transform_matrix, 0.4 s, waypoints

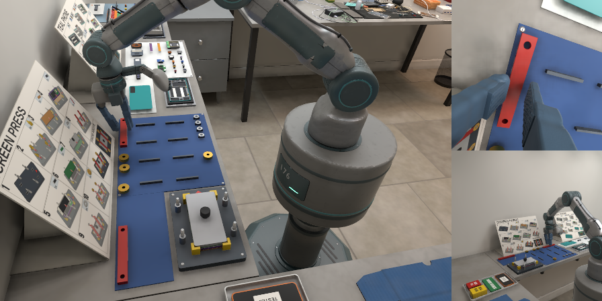R 567 -328 30, -14 5 -99, -95 28 15, 24. Base. Camera 754 540 657, -41 -65 -64, -87 49 6
matrix: -0.284 -0.948 -0.142 0.567 -0.959 0.280 0.048 -0.328 -0.006 0.150 -0.989 0.030; gripper: 0.024
base: 0.000 0.000 0.000

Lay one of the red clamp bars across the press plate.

matrix: -0.284 -0.948 -0.142 0.571 -0.959 0.280 0.048 -0.328 -0.006 0.150 -0.989 0.010
